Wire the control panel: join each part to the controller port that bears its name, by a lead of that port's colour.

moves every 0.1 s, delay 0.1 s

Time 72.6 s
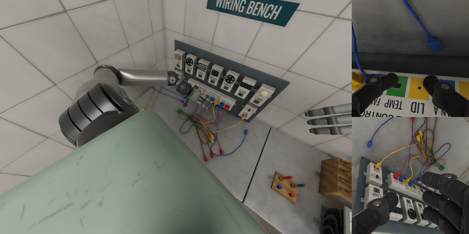C558 R597569288475589538404482479027t500477645i523521646m500521646r477521646e616506183 L536661388556575536439507579028t500524645i523400631m500478647r477401632e424582347

L493528505i500498499
L496520502502500500500
L499510499r500496496
Lr500496496
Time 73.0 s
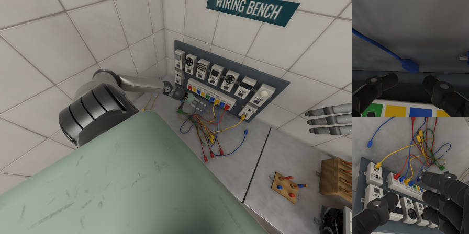C558 R597569288475589538404482479027t500477645i523521646m500521646r477521646e616506183 L533672391557573539440504580027t500524645i523397629m500478647r477401632e425587345

hold
hold
L505502501500498500500t500504500m500496500
L511507504500497501500m500495500
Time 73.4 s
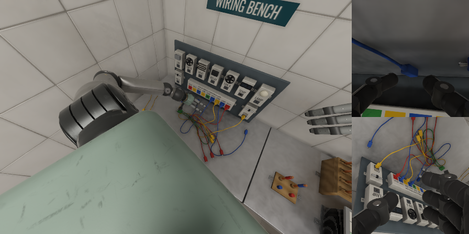C558 R597569288475589538404482479027t500477645i523521646m500521646r477521646e616506183 L534673392556573539439504579028t500524645i523397629m500478647r477400632e426588345

L516510507500496501500t500504500
L518510509500496500500
L516507508
L511504506500499500500t500498500m500502500r500497497
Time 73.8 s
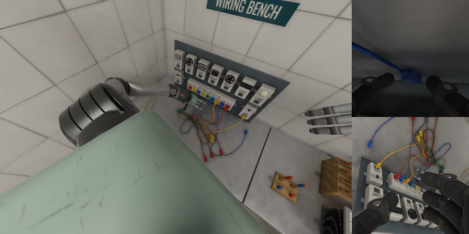C558 R597569288475589538404482479027t500477645i523521646m500521646r477521646e616506183 L541677395554573542436504577036t500527645i523397629m500474647r477400632e431594344

L505501503t500495500m500506500
L500501500
Lt500496500m500506500
Lt500495500m500506500
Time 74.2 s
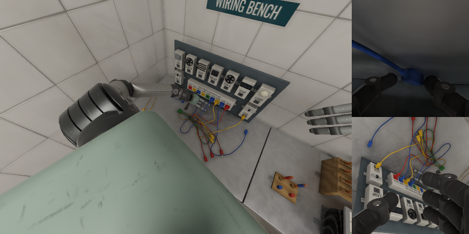C558 R597569288475589538404482479027t500477645i523521646m500521646r477521646e616506184 L543678397554573542435503576027t500524645i523397629m500479647r477401632e435597344

Lm500506500
Lt500495500m500506500
L500500498t500495500m500506500
L499499497t500495500m500506500
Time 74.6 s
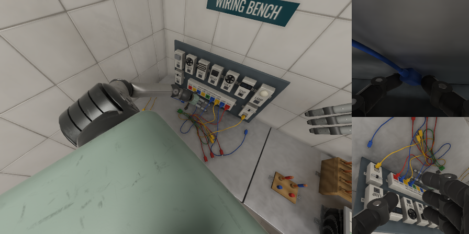C558 R597569288475589538404482479027t500477645i523521646m500521646r477521646e616506184 L543678397553573542435503576018t500521645i523397629m500485647r477401632e435597344

L495497494t500495500m500506500
L491495491t500488495i500502502m500520490r500498498
L486491487t500478489i500505504m500534479r500501501
L482488484t500483492i500506505m500526485r500505504
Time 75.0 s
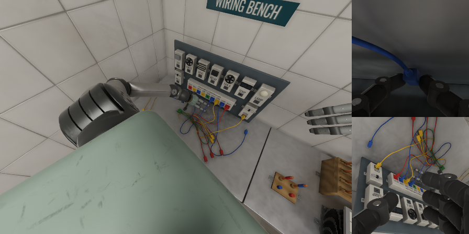C558 R597569288475589538404482479027t500477645i523521646m500521646r477521646e616506183 L539676393553573542435503576010t500518645i523399631m500490646r477402633e430594344

L480486483t500482492i500506505m500523488r500506505
L481486483i500506505r500506505
L484487486i500506505r500505504
L488488488i500507505
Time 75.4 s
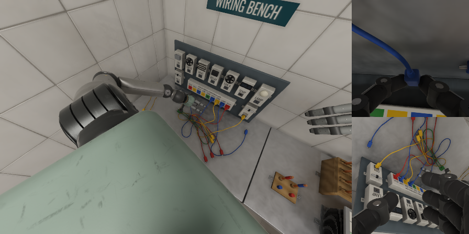C558 R597569288475589538404482479027t500477645i523521646m500521646r477521646e616506183 L531670387553573542435503576010t500518644i523406636m500490646r477408638e423585344

L493492493
hold
L500499498i500503502r500501500
hold
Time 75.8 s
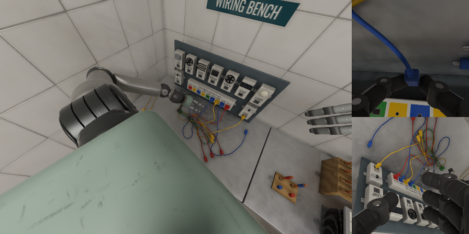C558 R597569288475589538404482479027t500477645i523521646m500521646r477521646e616506184 L529669385553573542435504576010t500518644i523411640m500490646r477411640e421583344

L499499498
L494498496500496500500
L488497492500490500500
L482496489500484500500
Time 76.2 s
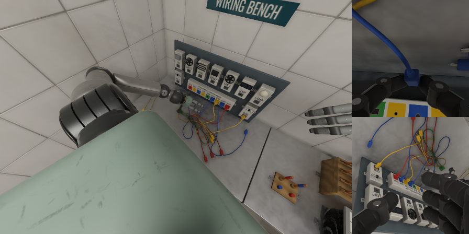C558 R597569288475589538404482479027t500477645i523521646m500521646r477521646e616506183 L528669384552573544432504573010t500518644i523413641m500490646r477416643e420582344

L477495487500479500500
L475496488500474500500
L474496490500469500500t500480492m500525487
L477497495500467500500t500477489m500530483
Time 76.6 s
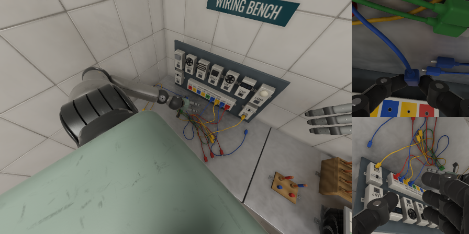C558 R597569288475589538404482479027t500477645i523521646m500521646r477521646e616506184 L517667380534574559411504546010t500518644i523413641m500490646r477417643e418582343

L481498500500467500500t500474487m500534479
L485499504500468500500t500471484m500539474
L486499508500467501500t500468481m500542469
L485501510500467501500t500466479m500546464
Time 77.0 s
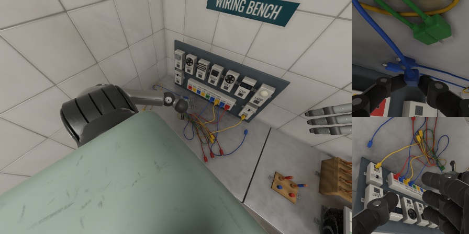C558 R597569288475589538404482479027t500477645i523521646m500521646r477521646e616506184 L508666383498574568400504493009t500517644i523413641m500490646r477417643e423605331

L487502511500468501500
L490502513500467501500
L491504515500467500500t500467480
L493506516501469500500
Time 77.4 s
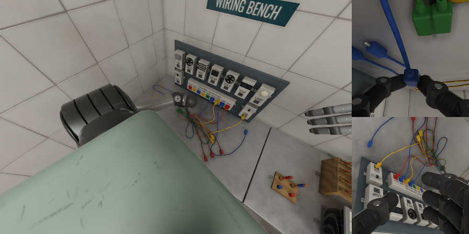C558 R597569288475589538404482479027t500477645i523521646m500521646r477521646e616506184 L503667388469574560413503452009t500516644i523413641m500490646r477417643e434617324

L494508516501474500500t500469482m500544468
L493512513500481500500t500472485m500540473r500495497
L491516510500488500500t500477489i500502501m500533480r500497498
L491516506501495500500t500482493m500526487
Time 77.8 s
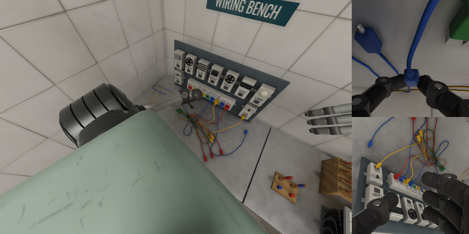C558 R597569288475589538404482479027t500477645i523521646m500521646r477521646e616506183 L499673394450574545436503423009t500516644i523413641m500489646r477415643e449620326

L492512503t500488495i500501501m500518492
L495509501t500495499i500500501m500507498r500499499
Lt500500499i500501501m500501500r500498499
Lm500500499
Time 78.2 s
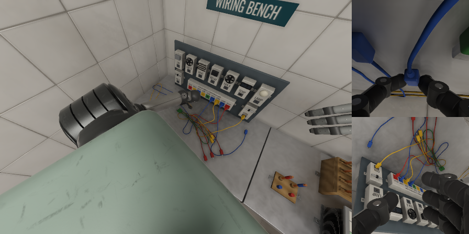C558 R597569288475589538404482479027t500477645i523521646m500521646r477521646e616507184 L497677396450573546437506423012t500518645i523410640m500488647r477419645e448620328

L500502499498500502500t500500499m500500499
L500501499t500500499m500500499
L499500499t500502500i500501501m500497500r500497498
L499496499t500506500i500497498m500491500r500492495
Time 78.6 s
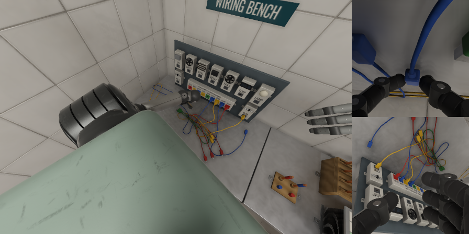C558 R597569288475589538404482479027t500477645i523521646m500521646r477521646e616506184 L497676396450573545437505422015t500520644i523410639m500487646r477415643e448620327

L500490498t500507500i500496497m500490500r500490493
L505483496t500505501i500490491m500493501r500486489
L510477493t500502501i500493494r500489492
L516478491t500499501
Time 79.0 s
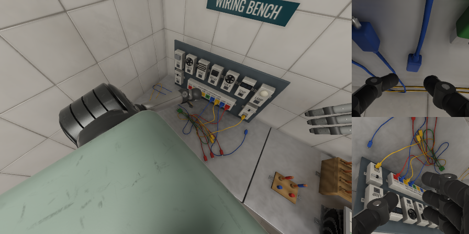C558 R597569288475589538404482479027t500477645i523521646m500521646r477521646e616506183 L499671395449573545437504422029t500525644i523407637m500478647r477408638e449620326

L519482490t500498500i500495496r500495496
L513490492r500496497
Lr500496497
hold
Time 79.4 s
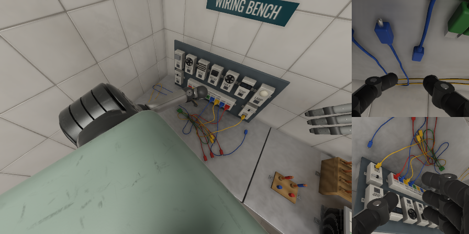C558 R597569288475589538404482479027t500477645i523521646m500521646r477521646e616506184 L505665392449573545437503423028t500524645i523404635m500478647r477402633e453621327

Li500496497r500496496
hold
Li500496497r500496496
L500497496499502499500i500496496
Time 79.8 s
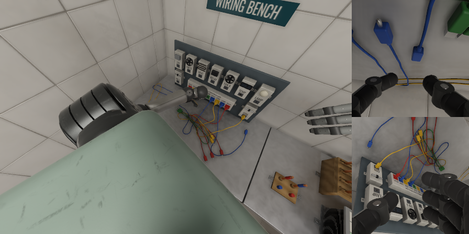C558 R597569288475589538404482479027t500477645i523521646m500521646r477521646e616506183 L505665392449573545437503423028t500524645i523400632m500478647r477401632e453621327

L501493489498506497500i500497497r500496496
L502491480496511496500
L503491471494515494500
L504495466493518493500
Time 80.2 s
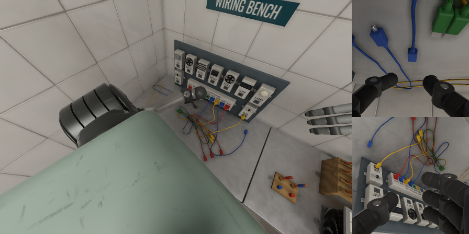C558 R597569288475589538404482479027t500477645i523521646m500521646r477521646e616506183 L506663384461579547426503433028t500524645i523400632m500478647r477401632e447625319

L503502466493518494500
L503508470493516495500
L503510478494512497500
L502508486496508498500
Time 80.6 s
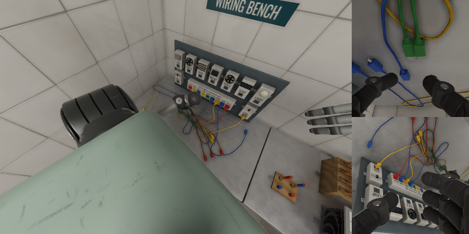C558 R597569288475589538404482479027t500477645i523521646m500521646r477521646e616506184 L508665372478586546412504452028t500524645i523400632m500478647r477401632e442629306

hold
hold
hold
hold
L498500499500498500500
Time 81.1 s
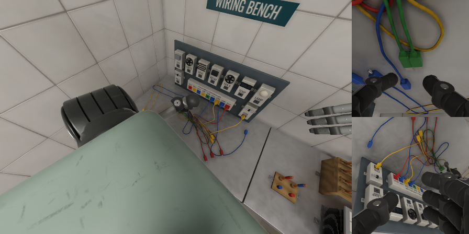C558 R597569288475589538404482479027t500477645i523521646m500521646r477521646e616506184 L509666370480587546411504454028t500524645i523400632m500478647r477401632e441630304

L496502500500495500500
L495503501500491500500
L494504502501488500500
L493505501500486500500
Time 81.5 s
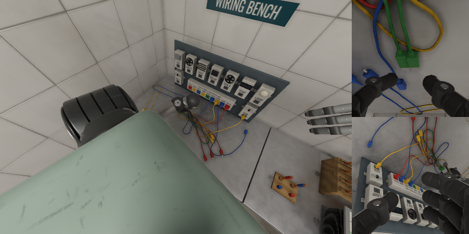C558 R597569288475589538404482479027t500477645i523521646m500521646r477521646e616506184 L507667371476587543416504446028t500524645i523400632m500478647r477401632e442630306

L493506501500487500500
L494507501500489500500
L495508501500492501500
L497508500500496500500
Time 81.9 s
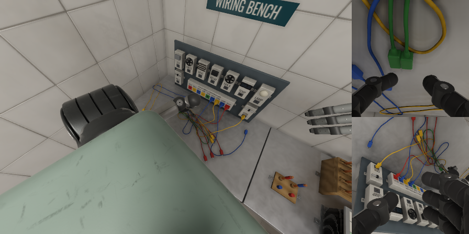C558 R597569288475589538404482479027t500477645i523521646m500521646r477521646e616506184 L504671372468587538427503431028t500524645i523400632m500478647r477401632e444630307

L498508499
L499505499
L499501499
L496499498
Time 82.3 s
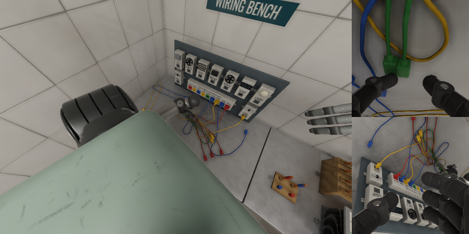C558 R597569288475589538404482479027t500477645i523521646m500521646r477521646e616506184 L504674372467587538429504430028t500524645i523400632m500478647r477401632e443629307

L493499496m500501499
L492499495
L491499496
L491499496
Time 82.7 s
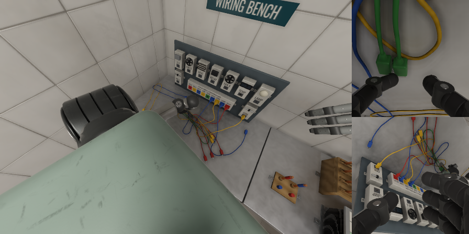C558 R597569288475589538404482479027t500477645i523521646m500521646r477521646e616506184 L502674371467587538429504430027t500524645i523400632m500479646r477401632e441629306

L491499495m500499500
L491499495
L491500495
L492499496
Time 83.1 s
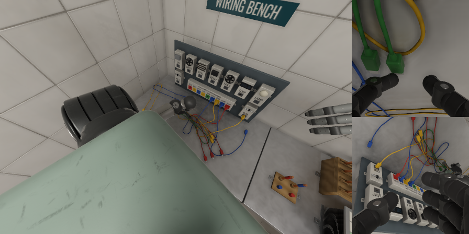C558 R597569288475589538404482479027t500477645i523521646m500521646r477521646e616506184 L498674369467587538429504430027t500524645i523400632m500479646r477401632e438629304

L493498496
L495492497
L499485498
L503484499497504498500
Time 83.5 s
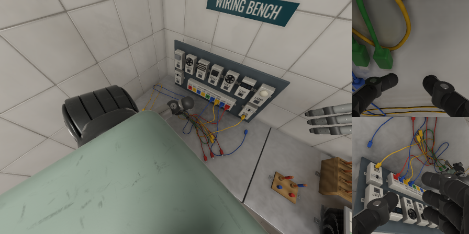C558 R597569288475589538404482479027t500477645i523521646m500521646r477521646e616506184 L495672368468587538429504430027t500524645i523400632m500478646r477401632e435629302

L507486499494508495500e518512479
L507489498493509494500e523513475
L507490498494509494500
L506492499495508496500
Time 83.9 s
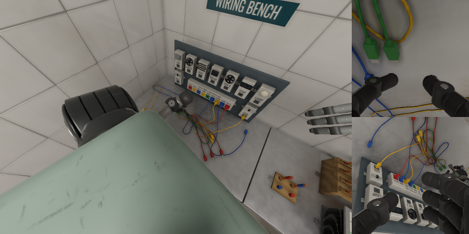C558 R597569288475589538404482479027t500477645i523521646m500521646r477521646e616506184 L498666367478592533422503438027t500524645i523400632m500478646r477401632e444634292

L504495499496506497500
hold
L500499500
hold
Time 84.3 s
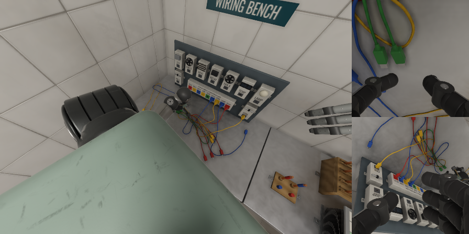C558 R597569288475589538404482479027t500477645i523521646m500521646r477521646e616506184 L500665367483594530418504443027t500524645i523400632m500478646r477401632e448636289

L499499499
hold
L500501500501498501500
L501503501502495502500
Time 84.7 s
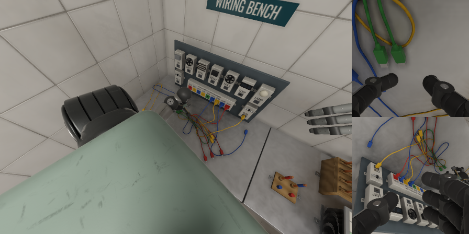C558 R597569288475589538404482479027t500477645i523521646m500521646r477521646e616506184 L500664367483594530418504443027t500524645i523400632m500478646r477401632e448635289

L502505502504491503500
L503507502505489504500
L503509503506488505500
L503509503506487505500
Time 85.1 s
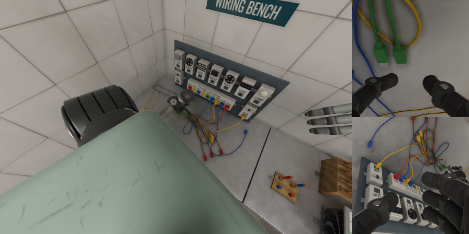C558 R597569288475589538404482479027t500477645i523521646m500521646r477521646e616506184 L501667368475591533425503434027t500524645i523400632m500478646r477401632e445633297

L503509502504489504500
L502509501503492503500
L501510500
L499509499
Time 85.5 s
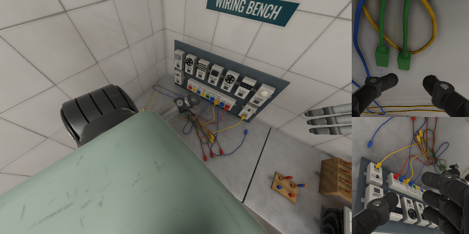C558 R597569288475589538404482479027t500477645i523521646m500521646r477521646e616506184 L502671369464587534436503423027t500524645i523400632m500478646r477401632e444630306

L499505499500500500500
L499501499
L497499498
L494499495
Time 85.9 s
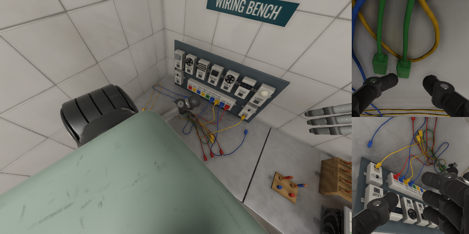C558 R597569288475589538404482479027t500477645i523521646m500521646r477521646e616506184 L502674370463586534437503422027t500524645i523400632m500478646r477401632e444630307

L492499494
L491499494
L492499495
L492499495
